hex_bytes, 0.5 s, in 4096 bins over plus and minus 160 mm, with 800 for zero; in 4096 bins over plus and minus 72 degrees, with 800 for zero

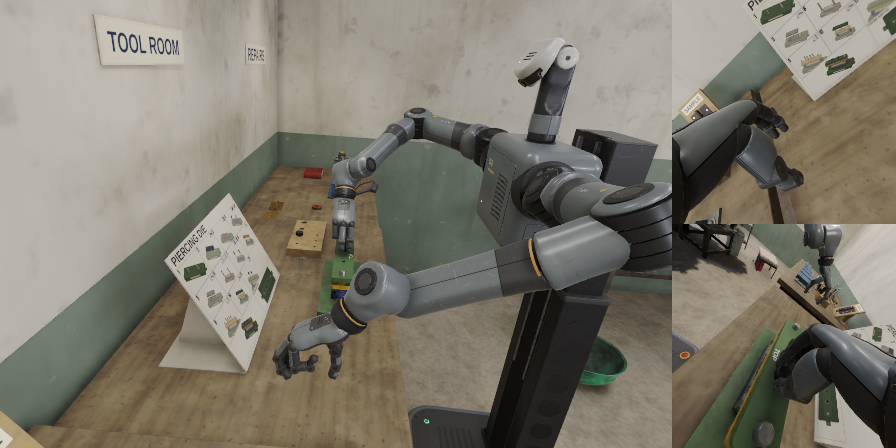R 60 493 1042, 1 100 -4, -9 -4 -100, 17, tips 15 30 123, 25 61 125, 6 64 125, -14 43 57. L -15 519 560, 0 100 0, 100 0 -6, 65, tips 17 -6 123, 27 -87 125, 6 -87 125, -13 -40 66. Base. Camera 633, 2 38 92, 100 -6 0

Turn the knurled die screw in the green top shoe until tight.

7FB7FA7FE7FF7F9898FB580080080080080080080080080080080080080080080080080080052B800800800800800800800800800800800800800800800
